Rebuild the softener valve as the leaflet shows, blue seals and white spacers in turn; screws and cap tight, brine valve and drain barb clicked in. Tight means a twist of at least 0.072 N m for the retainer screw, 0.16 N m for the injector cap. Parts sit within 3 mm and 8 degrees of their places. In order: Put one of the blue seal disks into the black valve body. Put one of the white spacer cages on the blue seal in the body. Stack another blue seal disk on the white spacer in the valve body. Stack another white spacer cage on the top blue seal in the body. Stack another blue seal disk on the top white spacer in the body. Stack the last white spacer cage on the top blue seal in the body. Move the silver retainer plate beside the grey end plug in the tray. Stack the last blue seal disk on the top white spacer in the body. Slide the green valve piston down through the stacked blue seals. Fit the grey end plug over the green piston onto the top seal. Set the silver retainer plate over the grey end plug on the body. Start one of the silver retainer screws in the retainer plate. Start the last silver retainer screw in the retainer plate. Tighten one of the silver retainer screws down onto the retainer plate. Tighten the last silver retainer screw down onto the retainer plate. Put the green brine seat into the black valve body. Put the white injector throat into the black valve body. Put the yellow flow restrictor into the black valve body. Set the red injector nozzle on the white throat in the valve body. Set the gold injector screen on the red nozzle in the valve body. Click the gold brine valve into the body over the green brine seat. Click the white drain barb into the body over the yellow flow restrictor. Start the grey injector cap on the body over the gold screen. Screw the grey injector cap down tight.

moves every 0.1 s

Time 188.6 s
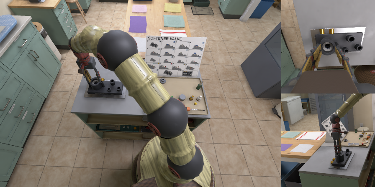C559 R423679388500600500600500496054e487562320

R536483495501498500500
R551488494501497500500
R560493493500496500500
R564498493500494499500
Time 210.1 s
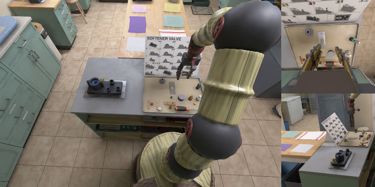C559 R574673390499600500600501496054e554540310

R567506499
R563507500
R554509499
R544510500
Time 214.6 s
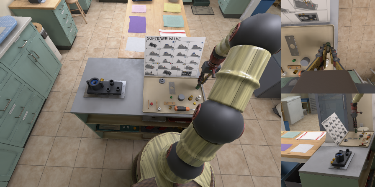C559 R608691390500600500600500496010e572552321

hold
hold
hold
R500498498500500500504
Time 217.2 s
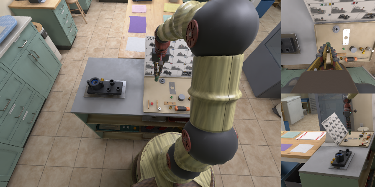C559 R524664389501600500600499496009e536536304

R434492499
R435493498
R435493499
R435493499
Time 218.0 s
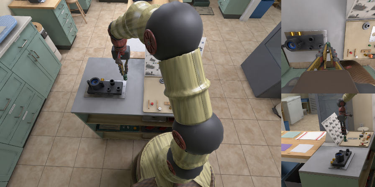C559 R472660388501600500600499496009e516540308

R435497499
R435498499
R436499499
R438500500
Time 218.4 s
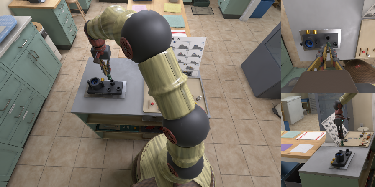C559 R449659388501600500600499496009e503546312

R441503499
R450505499
R460507499
R475508499
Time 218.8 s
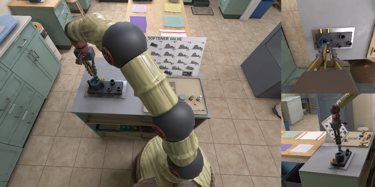C559 R425661388501600500600499496009e492554316

R487509499
R497506500
hold
hold
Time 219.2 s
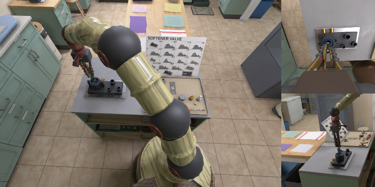C559 R421665388500600500600500496009e490557317

hold
hold
R501498499
hold
R503497500
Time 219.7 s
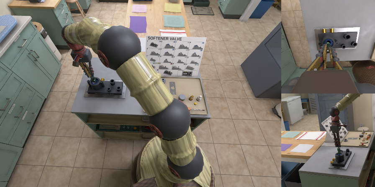C559 R421665388500600500600500496009e489557317

hold
hold
R502498499
hold
hold
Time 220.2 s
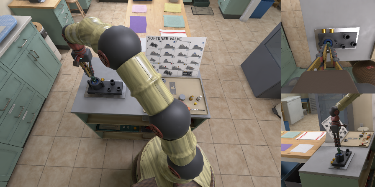C559 R422664388500600500600500496009e490557317

R501503499
R502509498
R502513498
R501512499
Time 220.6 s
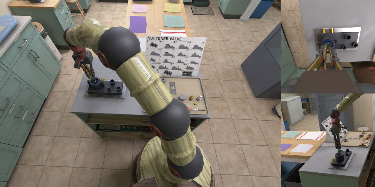C559 R422669388500600500600500496009e489558317

R501512499
R502512499
R502512499
R502512499
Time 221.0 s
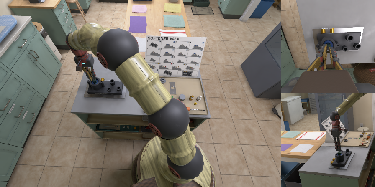C559 R422674388500600500600500496009e488560319

R502513499
R501512499
R502510499
R502507499
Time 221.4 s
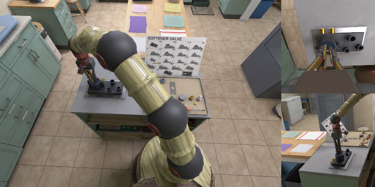C559 R422680388500600500600500496009e487562320

R502503499
R501500499
hold
hold
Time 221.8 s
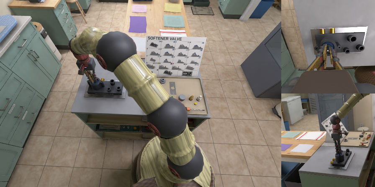C559 R422681388500600500600500496009e486563320

R501498499500500500510
R501498499500500500509
hold
hold
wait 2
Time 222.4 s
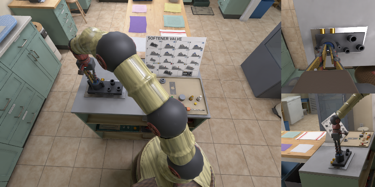C559 R421681388500600500600500496013e486563320

hold
hold
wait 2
R502487499500500500516
R503475500
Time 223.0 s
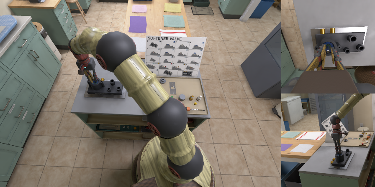C559 R422680387500600500600500496018e486562320

R505468501
R512471500
R528478503500499500500
R545484506500497500500
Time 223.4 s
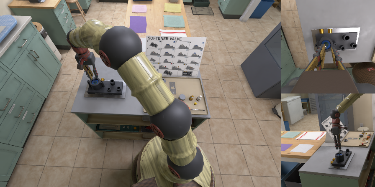C559 R426669388500600500600500497026e492556317

R560491508500495500500
R566495509500494500500
R568500509500492499500
R567502510500491499500
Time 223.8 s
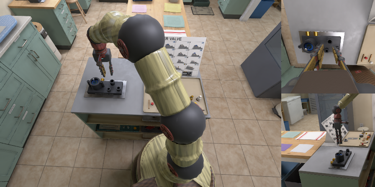C559 R447668392499600500600501503034e504549316

R566505509500490499500
R567505509500490499500
R567507509500490499500
R567508509500490500500
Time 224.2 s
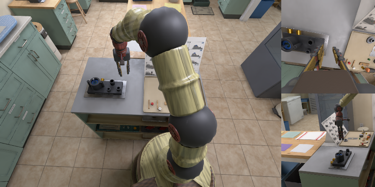C559 R474670396500600500598500517034e516546316

R567510509500490500500
R567511509500490499500
R566513509500490499500
R565514509501490499500
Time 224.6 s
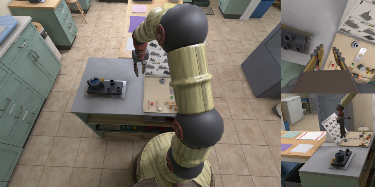C559 R500675400499600500595501531034e526546319

R566517508501491499500
R565519508500492499500
R561522508500493499500
R556525509501494499500
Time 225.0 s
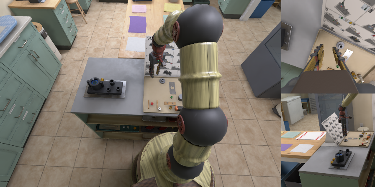C559 R528684404499600500590501544034e536548324

R546527506
R534526504
R519523502
R509517501
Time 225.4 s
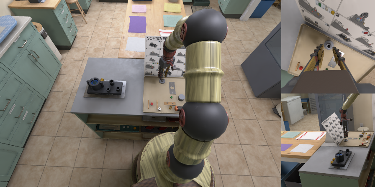C559 R543695406499600500589501546034e542554330

R502509499500499499500
R500502499
hold
hold
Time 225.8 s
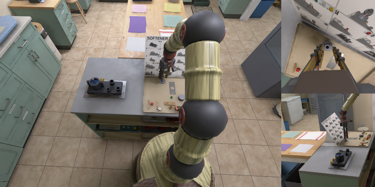C559 R544697406500600500588500547034e543556331

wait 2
R498498499
hold
R498498499
hold
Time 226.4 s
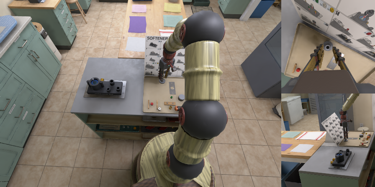C559 R543697406500600500588500547034e542556331

hold
hold
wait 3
R499507499500505500500
R499514500500509500500
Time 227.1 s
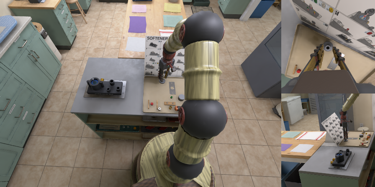C559 R543699407500600500590500543034e542556332

R499516500500508500500
R499511500
hold
R500500498
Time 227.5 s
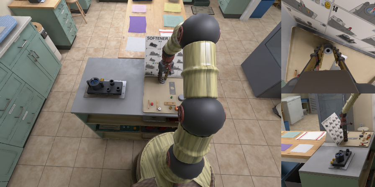C559 R543704407500600500592500539034e542559334

hold
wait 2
R500498499500500500485
hold
hold
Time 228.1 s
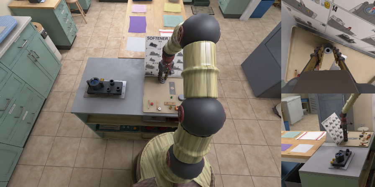C559 R543704407500600500592500539034e542559334

hold
hold
R499499499
Re498498507
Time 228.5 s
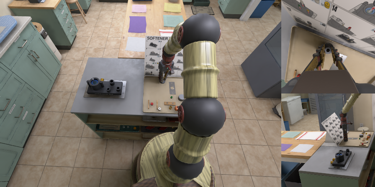C559 R543704407500600500592500539023e542559334

hold
hold
hold
R500488499
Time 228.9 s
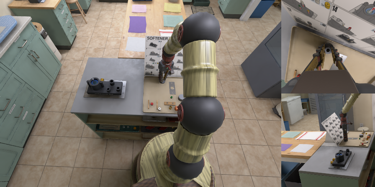C559 R543703407500600500592500539023e542558335

R498477498
R489464498501498500500
R477461494500496500500
R462460494500492500500
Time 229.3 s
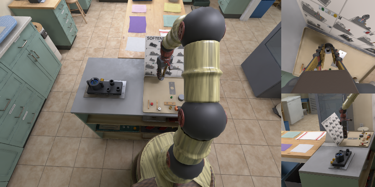C559 R539692406500600501591500541023e540552328

R450464493499489500500
R443469492499485500500
R441473491500483500500
R441477490500482501500
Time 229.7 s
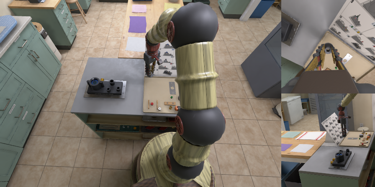C559 R515679403501600501580499560023e531546321

R441479489500481501500
R440481490499479501500
R439483491499478501500
R439485491500478501500
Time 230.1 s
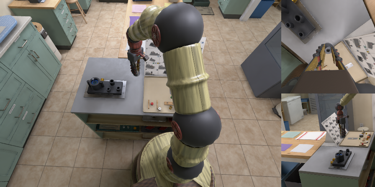C559 R491671399501600500559500580023e522545317

R439486490500479501500
R439487490500479501500
R439488490500479501500
R439489491500480501500
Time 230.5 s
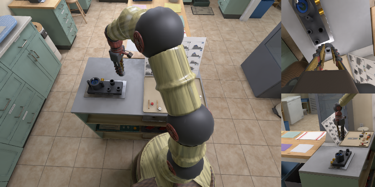C559 R466667395501600500534499594023e512546316

R439490490500481501500
R439492490500483501500
R439494490500485501500
R441496490500487501500
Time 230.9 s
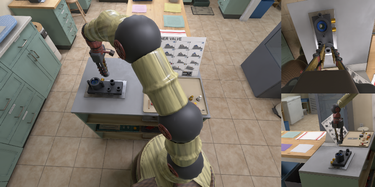C559 R441664391501600500511500599023e501550316

R445499491500490501500
R454503493500494501500
R464506494
R478509496
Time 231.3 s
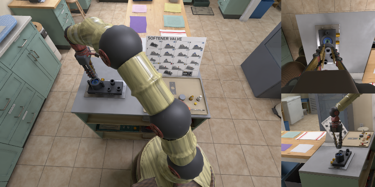C559 R423666388501600500504500600023e490557317

R489509497
R498506499
R501501499
hold
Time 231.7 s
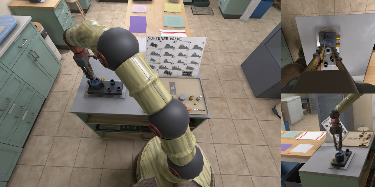C559 R421669388500600500504500600023e488559318

hold
hold
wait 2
R503498500
hold
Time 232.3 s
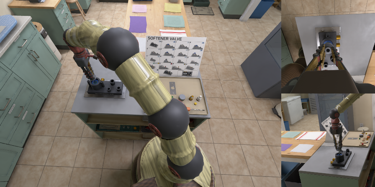C559 R421669388500600500504500600023e488559318

hold
R502497499
hold
hold
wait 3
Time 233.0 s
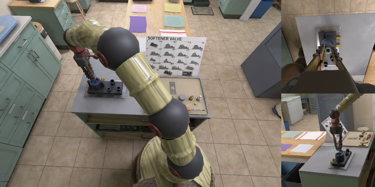C559 R421669388500600500504500600023e488558318

R502504499
R503510499
R503515499
R502515499
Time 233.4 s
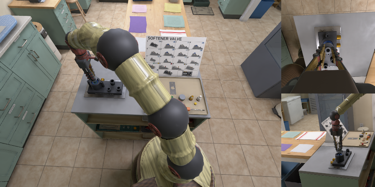C559 R422673388500600500504500600023e488560319

R502514499
R502513499
R501510499
R501508499
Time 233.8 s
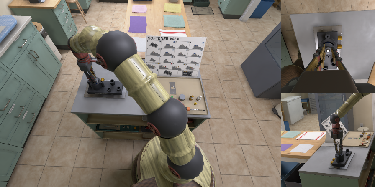C559 R422679388500600500504500600023e487562320

R501506499
R502505499
R502503499
hold
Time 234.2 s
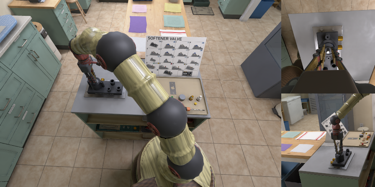C559 R422682388500600500504500600023e486563320

hold
hold
R502498499500500500510
hold
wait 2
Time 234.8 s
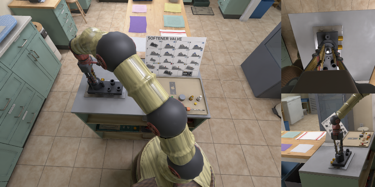C559 R422682388500600500504500600026e486563320

hold
hold
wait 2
R505490499500500500521
R512483500500501500500
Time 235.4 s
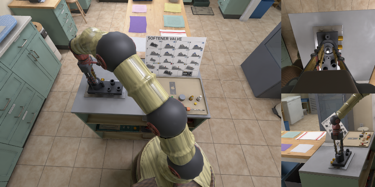C559 R422682388500600500504500600033e486563320

R529480500500504501500
R547484500500507501500
R561490500500512500500
R566493501500517499500
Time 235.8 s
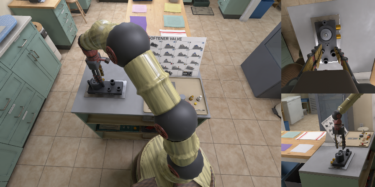C559 R435676388499600500510500599048e497554317

R568498501499521499500
R568500501500523500500
R569502501500525499500
R569502500500526499500
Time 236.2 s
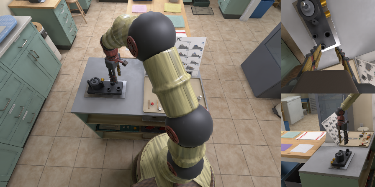C559 R465676389499600500543500590054e510547315

R568503501500527499500
R568504501500528499500
R568505501500529499500
R568507500500529499500
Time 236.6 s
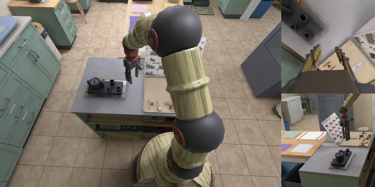C559 R491678390499600500574500567054e522544313

R568508501500529499500
R568509501500528499500
R568511501500527499500
R568512501500525499500
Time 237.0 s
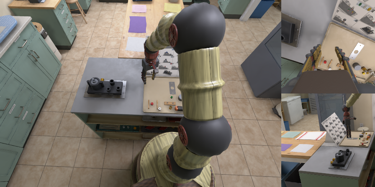C559 R518682390499600500594501534054e532543314

R567513501500523499500
R566516501500521499500
R564519500500518499500
R559521501500514499500
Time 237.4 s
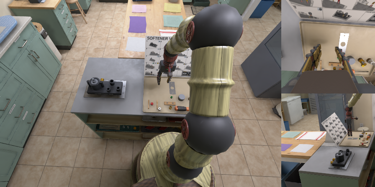C559 R544689391499600500600501504054e543546318

R549523500500508499500
R537523500500504498500
R522521500
R511516500
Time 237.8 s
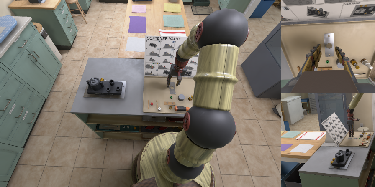C559 R560699391499600500600501496054e550551323

R503509499
hold
hold
hold
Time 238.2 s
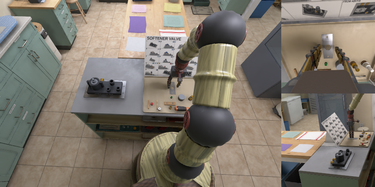C559 R561701391500600500600500496054e551552325

hold
hold
R498499499
R497499499
hold
